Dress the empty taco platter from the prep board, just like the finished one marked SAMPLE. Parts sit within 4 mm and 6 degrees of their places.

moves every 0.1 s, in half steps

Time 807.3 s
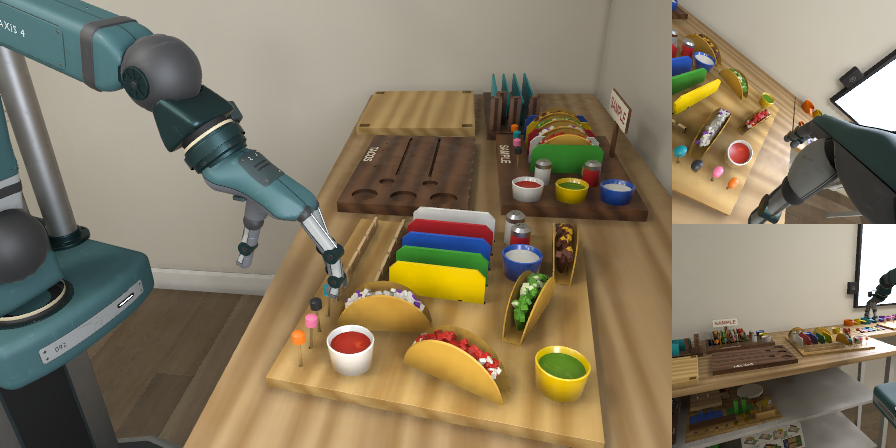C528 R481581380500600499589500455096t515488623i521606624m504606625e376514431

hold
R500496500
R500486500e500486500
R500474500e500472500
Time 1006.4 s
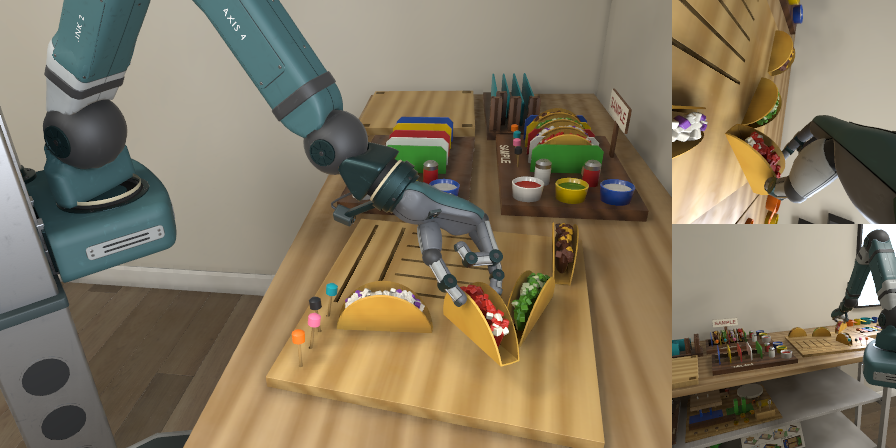C528 R533594385524568430595500532018t515523624i515569625m507543569e441489435

R500464573502488500500
R500460585502484500500
R498460593502482502500
R499464597502482500500
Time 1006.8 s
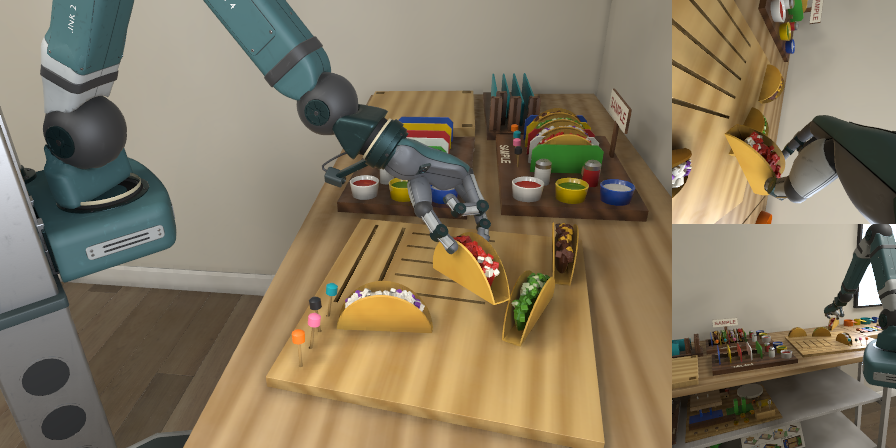C528 R533586401530568434591500542018t515523624i515569625m507543569e433483443

R501468600502482500500
R501476602502480500500
R500480604502480502500
R500486606502480502500
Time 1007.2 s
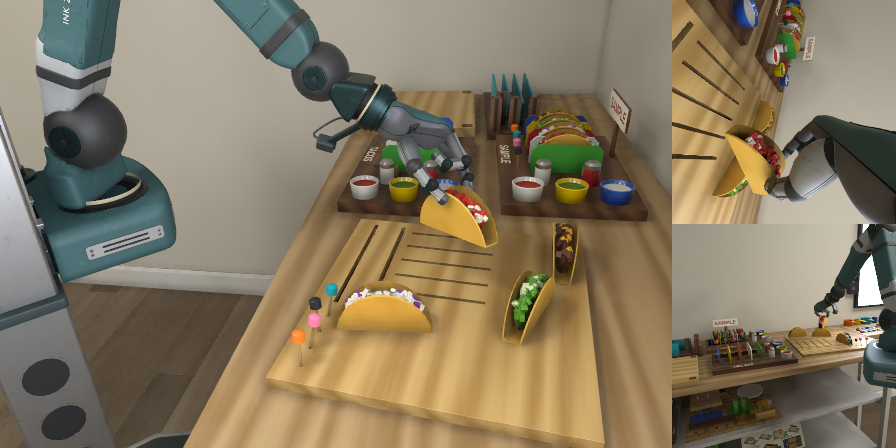C528 R533579426540569440583500556018t515523624i515569625m507543569e426480450

R500492608502478500500
R500498608502478500500
R500500608504478503500
R502500608504478503500
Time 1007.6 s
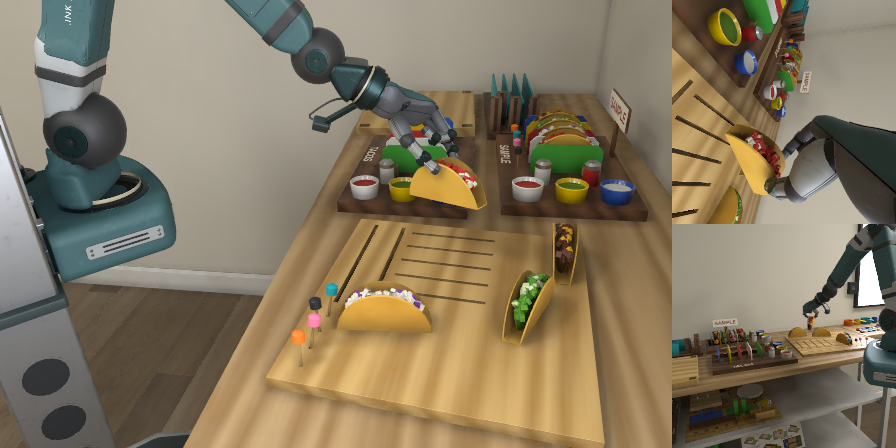C528 R533578446548570447574500567018t515523624i515569625m507543569e423479454

R502500608502478500500
R500500608502478500500
R500500608502478502500
R500500608502480502500
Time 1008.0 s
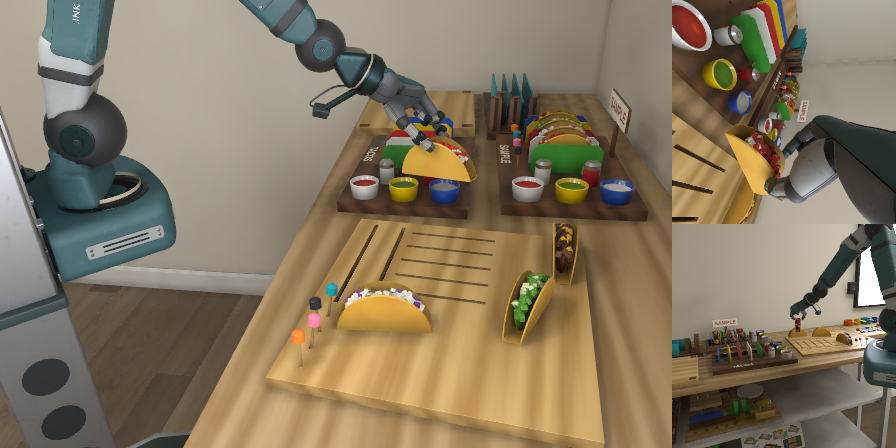C528 R534578471555571457561501579018t515523624i515569625m507543569e424480458

R500500608502480500500
R500502608502480500500
R499504609502480502500
R498506607502480502500
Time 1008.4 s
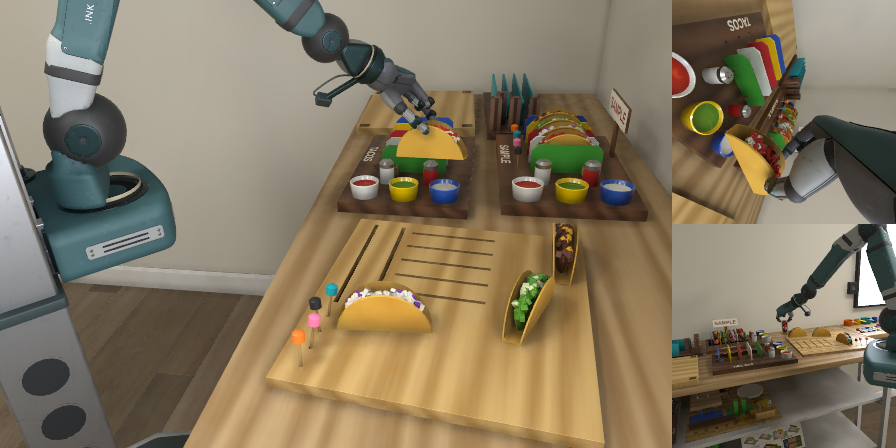C528 R534578491560572466550500587018t515523624i515569625m507543569e427481463

R498508607502482500500
R500510608502482500500
R500512608502482502500
R498514605502484502500
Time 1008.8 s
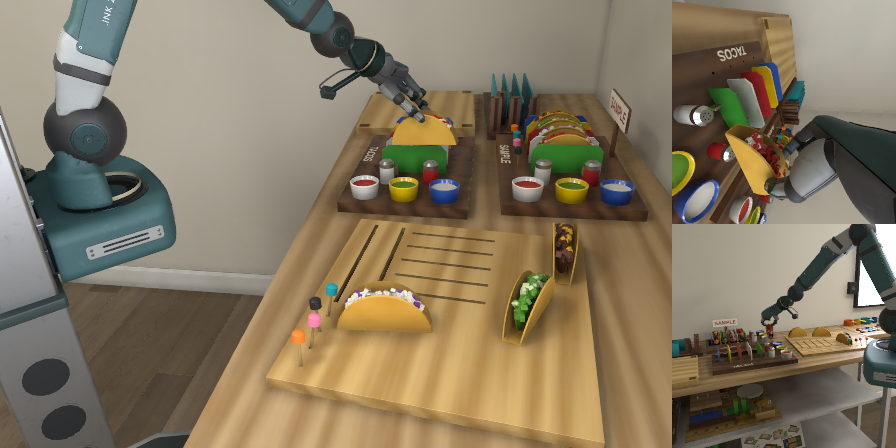C528 R535581517563574476535500593018t515523624i515569625m507543569e433484471

R496516603502484500500
R497514589502486500500
R498512571502490500500
R497518540t499504499i501496499m500501499
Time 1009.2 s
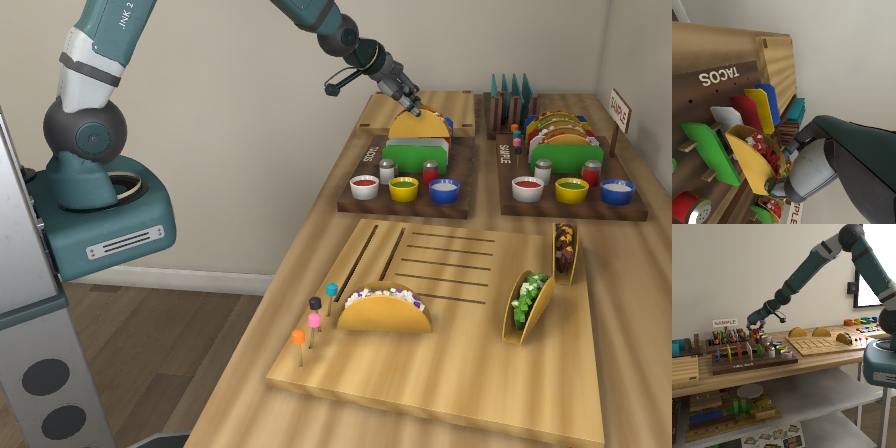C528 R535584536565574483526500597018t515523624i515569625m507543569e438489478

R498522514500498500500
R497514504
hold
hold
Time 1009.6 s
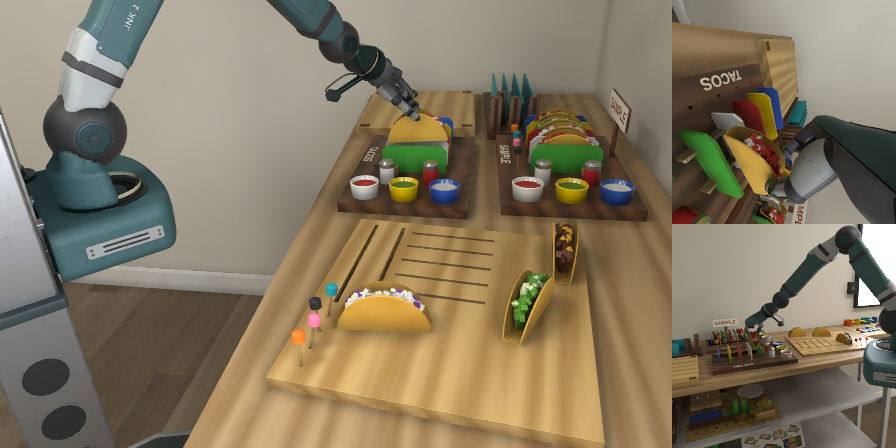C528 R535587538565574483525500597018t514523624i515569625m507544568e439490480

R500500500
hold
R500508500504502499500
R498516498508504499500
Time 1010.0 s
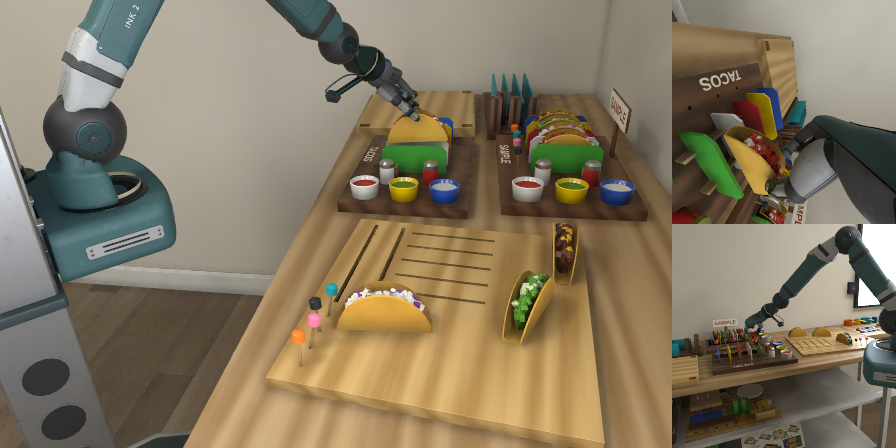C528 R535587538565574484525499597018t514523624i515569625m507544568e440490480

R500526498506504499500
R500532500
R500534500
R500532500
